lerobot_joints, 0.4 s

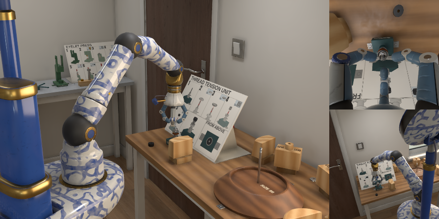R joints 2 38 4 82 -2 60 -29, 593 7 104, -1 1 -100, 85 52 0, 34, tips 0 -25 133, 22 13 133, -22 13 133. Torso joints 487. Base. Camera -723 -926 719, 76 57 -32, 60 -80 0
{"j1.pos": 1.8, "j2.pos": 38.4, "j3.pos": 3.5, "j4.pos": 82.2, "j5.pos": -2.0, "j6.pos": 59.8, "j7.pos": -29.3, "grip.pos": 24, "thumb_x.pos": 0.0, "thumb_y.pos": -25.1, "thumb_z.pos": 132.9, "index_x.pos": 21.8, "index_y.pos": 12.9, "index_z.pos": 132.6, "middle_x.pos": -21.7, "middle_y.pos": 12.7, "middle_z.pos": 132.5, "t1.pos": 487.2, "forward.pos": 0.0, "left.pos": 0.0, "turn_left.pos": 0.0}

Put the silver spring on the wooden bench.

{"j1.pos": 2.3, "j2.pos": 41.6, "j3.pos": 3.1, "j4.pos": 82.4, "j5.pos": -2.1, "j6.pos": 56.2, "j7.pos": -29.2, "grip.pos": 24, "thumb_x.pos": 0.0, "thumb_y.pos": -25.0, "thumb_z.pos": 132.9, "index_x.pos": 22.1, "index_y.pos": 12.2, "index_z.pos": 132.5, "middle_x.pos": -21.8, "middle_y.pos": 12.8, "middle_z.pos": 132.5, "t1.pos": 487.2, "forward.pos": 0.2, "left.pos": 0.0, "turn_left.pos": 0.0}
